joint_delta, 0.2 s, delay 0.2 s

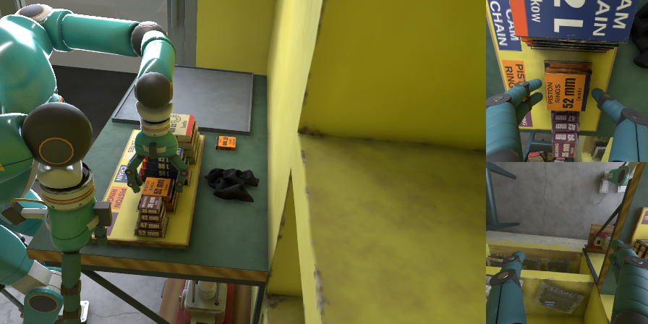R joints 130 127 -90 110 105 -102 -79, 340 -523 164, 0 -1 -100, 0 100 -1, 126, tips 0 -75 146, 12 74 147, -12 74 147. L joints 124 10 -74 73 -86 91 83, 420 -183 59, 0 0 -100, 99 -12 0, 76, tips 0 47 146, 12 -46 147, -12 -46 147. Torso joints 378. Base. Camera 480 -931 654, 14 81 -57, 99 -11 9

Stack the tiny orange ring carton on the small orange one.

Ri500500500m500500500 L510503508497508509498501t500501500i500499500m500500500 B500500500
